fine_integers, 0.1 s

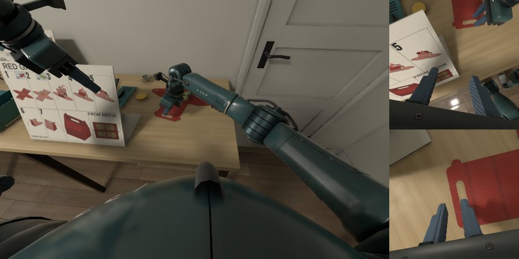R 542 168 55, 12 39 -91, 96 -28 0, 22. L 397 310 278, 36 -10 -93, -58 -80 -14, 50. Base. Head 5 50. Camera 106 6 461, 64 5 -77, 8 -100 0
54242,16766,5540,-22850,-17055,-4877,2189,39685,31006,27798,-29008,9845,-5951,5024,0,0,0,790,8787

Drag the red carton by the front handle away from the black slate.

54360,16877,5056,-22873,-17000,-4919,2189,39681,31026,27792,-29014,9842,-5952,5024,1,0,1,767,8782
